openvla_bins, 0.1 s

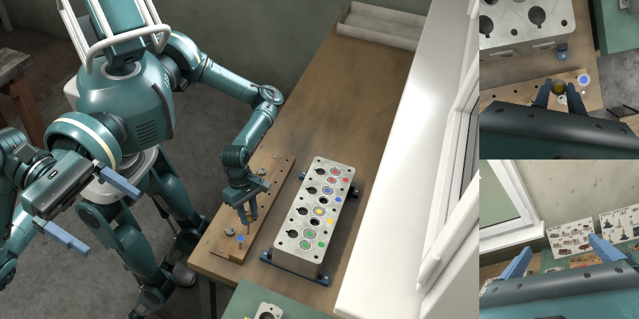R -203 93 679, 85 52 -10, -47 64 -61, 110. L 28 168 1269, 20 84 50, -75 45 -47, 30. Base. Camera 1142, 2 -70 -71

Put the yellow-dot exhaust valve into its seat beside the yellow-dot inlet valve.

128 128 128 128 128 128 255 129 119 119 128 128 128 54 128 128 128
